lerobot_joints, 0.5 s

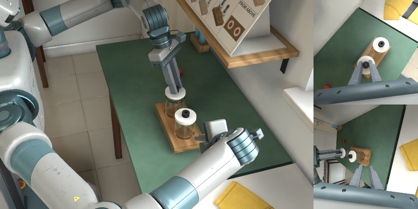R joints 103 68 -93 90 -44 80 -158, 580 -344 943, 0 71 -71, 1 -71 -71, 26. L joints 103 15 -83 101 91 -83 43, 592 -75 945, 24 -24 -94, -70 -71 0, 25. Torso joints 521. Base. Camera 251 -992 1720, 21 72 -66, 96 -27 1
{"right_j1.pos": 102.9, "right_j2.pos": 67.8, "right_j3.pos": -93.3, "right_j4.pos": 90.5, "right_j5.pos": -43.8, "right_j6.pos": 80.5, "right_j7.pos": -158.1, "right_grip.pos": 20, "left_j1.pos": 103.2, "left_j2.pos": 15.1, "left_j3.pos": -82.7, "left_j4.pos": 101.0, "left_j5.pos": 91.0, "left_j6.pos": -83.1, "left_j7.pos": 42.9, "left_grip.pos": 19, "t1.pos": 520.6, "forward.pos": 0.0, "left.pos": 0.0, "turn_left.pos": 0.0}

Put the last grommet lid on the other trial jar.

{"right_j1.pos": 103.0, "right_j2.pos": 67.8, "right_j3.pos": -93.3, "right_j4.pos": 90.4, "right_j5.pos": -43.8, "right_j6.pos": 80.6, "right_j7.pos": -158.0, "right_grip.pos": 20, "left_j1.pos": 103.0, "left_j2.pos": 15.2, "left_j3.pos": -83.4, "left_j4.pos": 101.3, "left_j5.pos": 90.6, "left_j6.pos": -82.4, "left_j7.pos": 43.1, "left_grip.pos": 0, "t1.pos": 519.7, "forward.pos": 0.0, "left.pos": 0.0, "turn_left.pos": 0.0}
